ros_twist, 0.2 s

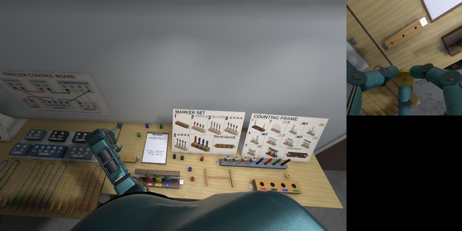R 560 20 988, 0 0 -100, -98 18 0, 22, tips 0 -19 151, 16 9 151, -17 10 151. Base. Head -35 52. Camera 98 -43 1726, 50 -35 -79, -57 -82 0

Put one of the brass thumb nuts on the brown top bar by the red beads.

twist: {linear: {x: -0.003, y: -0.003, z: -0.001}, angular: {x: 0.00, y: 0.00, z: 0.00}}
gripper: {position: 0.007}
thumb: {thumb_x: 0.000, thumb_y: 0.000, thumb_z: 0.000}
index: {index_x: 0.000, index_y: 0.000, index_z: 0.000}
middle: {middle_x: 0.000, middle_y: 0.000, middle_z: 0.000}
cmd_vel: {linear: {x: -0.260, y: 0.005}, angular: {z: -0.23}}
head: {pan: 0.00, tilt: 0.00}
